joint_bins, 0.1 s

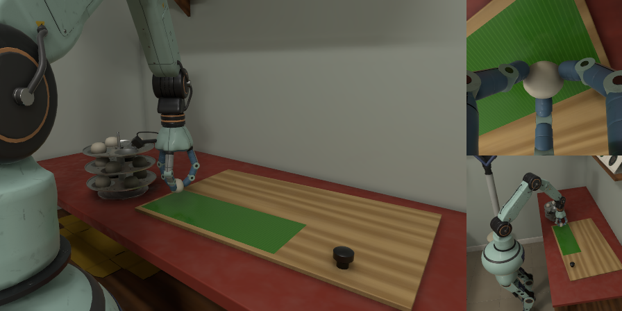R joints -31 42 96 -4 38 1, 445 280 67, -1 0 -100, 83 56 -1, 32, tips 0 -25 145, 21 12 145, -20 11 145. Torso joints 312. Base. Camera -78 -383 362, 72 64 -26, 66 -75 -1

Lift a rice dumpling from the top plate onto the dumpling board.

128 131 129 126 123 131 30 128 128 128 127 127 128 128 129 128 128 128 128 128
